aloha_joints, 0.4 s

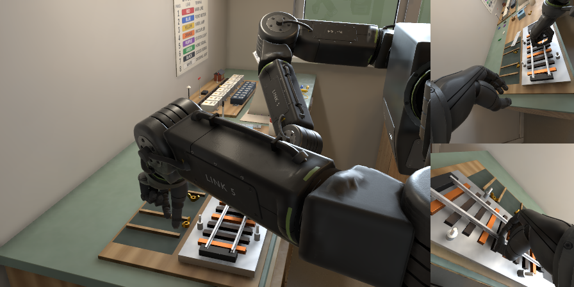R joints 98 -4 -123 115 53 -81 135, 385 63 39, 0 -2 -100, 100 -10 0, 0, tips 15 32 89, 16 43 91, 6 37 53, -8 36 47, -18 35 42. L joints 84 82 -84 113 106 -57 -29, 454 302 172, -1 0 -100, -58 82 1, 16, tips 13 -25 105, 20 -53 105, 5 -53 105, -9 -34 55, -18 -33 50. Torso joints 745. Base. Camera 248 750 514, 27 -87 -41, -96 -30 0
[1.469, 1.432, -1.474, 1.973, 1.847, -0.995, -0.504, 0.19, 0.013, -0.025, 0.105, 0.020, -0.053, 0.105, 0.005, -0.053, 0.105, -0.009, -0.034, 0.055, -0.018, -0.033, 0.050, 1.713, -0.073, -2.150, 1.999, 0.925, -1.412, 2.359, 0.00, 0.015, 0.032, 0.089, 0.016, 0.043, 0.091, 0.006, 0.037, 0.053, -0.008, 0.036, 0.047, -0.018, 0.035, 0.042, 0.745, 0.000, 0.000, 0.000]

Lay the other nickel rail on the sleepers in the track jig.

[1.469, 1.433, -1.474, 1.974, 1.847, -0.994, -0.504, 0.19, 0.013, -0.025, 0.105, 0.020, -0.053, 0.106, 0.005, -0.054, 0.106, -0.009, -0.034, 0.054, -0.018, -0.033, 0.050, 1.721, -0.070, -2.141, 2.007, 0.934, -1.418, 2.357, 0.00, 0.018, 0.042, 0.085, 0.019, 0.031, 0.081, 0.006, 0.038, 0.053, -0.008, 0.035, 0.047, -0.018, 0.035, 0.042, 0.746, 0.000, 0.000, 0.000]
